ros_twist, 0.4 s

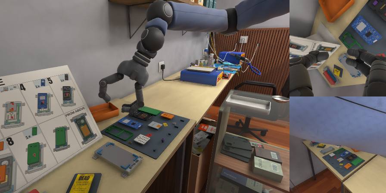R 677 114 906, 27 46 -84, -55 -64 -53, 47, tips 0 -36 158, 15 34 160, -15 34 160. Camera 208 387 1150, 69 -62 -37, -67 -74 -2

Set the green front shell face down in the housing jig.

twist: {linear: {x: -0.002, y: 0.000, z: -0.052}, angular: {x: -0.57, y: -0.59, z: 0.81}}
gripper: {position: 0.048}
thumb: {thumb_x: 0.000, thumb_y: 0.000, thumb_z: 0.000}
index: {index_x: 0.000, index_y: 0.000, index_z: 0.000}
middle: {middle_x: 0.000, middle_y: 0.000, middle_z: 0.000}
